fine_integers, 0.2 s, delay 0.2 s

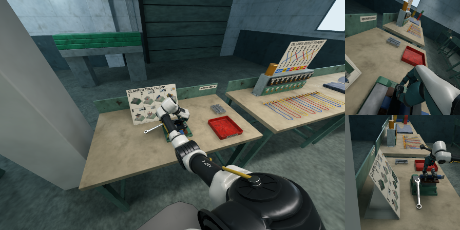R 566 -450 990, 22 -8 -97, -33 -94 0, 6, tips 15 32 124, 16 61 125, 6 44 72, -10 40 64, -21 39 58. Base. Camera 64 -50 1568, 64 -41 -65, -53 -85 0
56573,-44981,98990,30338,-5222,3675,560,1543,3211,12399,1561,6143,12543,617,4399,7245,-1020,4023,6412,-2130,3909,5804,0,0,0

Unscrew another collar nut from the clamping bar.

56657,-45070,98970,31239,136,3542,0,1634,4713,11936,1748,4634,11980,620,4402,6851,-1014,4016,5978,-2055,4011,5449,-1,-1,0
